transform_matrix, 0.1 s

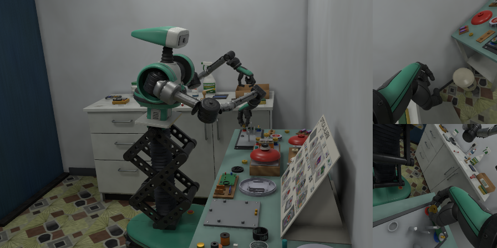R 445 55 47, 0 0 -100, -66 75 0, 18, tips 15 32 124, 23 65 125, 6 66 124, -10 40 63, -21 39 57. L 432 363 192, 0 0 -100, -100 9 0, 12, tips 18 -28 106, 18 -66 108, 6 -43 74, -10 -40 66, -22 -39 59. Base. Camera 648 -1958 648, -25 93 -28, 97 24 -7
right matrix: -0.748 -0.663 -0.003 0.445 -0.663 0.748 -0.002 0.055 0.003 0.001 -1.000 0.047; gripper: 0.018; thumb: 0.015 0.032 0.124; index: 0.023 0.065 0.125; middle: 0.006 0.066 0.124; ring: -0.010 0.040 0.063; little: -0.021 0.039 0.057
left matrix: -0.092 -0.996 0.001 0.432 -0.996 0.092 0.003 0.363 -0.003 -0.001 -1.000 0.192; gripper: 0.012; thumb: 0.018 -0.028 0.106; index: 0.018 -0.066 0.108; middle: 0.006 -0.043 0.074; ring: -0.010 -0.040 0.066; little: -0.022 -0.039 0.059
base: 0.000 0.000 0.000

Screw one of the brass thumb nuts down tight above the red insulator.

right matrix: -0.975 -0.222 -0.004 0.443 -0.222 0.975 0.000 0.056 0.004 0.001 -1.000 0.047; gripper: 0.003; thumb: 0.016 0.043 0.120; index: 0.023 0.062 0.124; middle: 0.006 0.064 0.123; ring: -0.010 0.040 0.060; little: -0.020 0.040 0.055
left matrix: -0.092 -0.996 0.002 0.432 -0.996 0.092 0.002 0.363 -0.003 -0.001 -1.000 0.192; index: 0.017 -0.066 0.107; little: -0.021 -0.039 0.059
base: 0.000 0.000 0.001
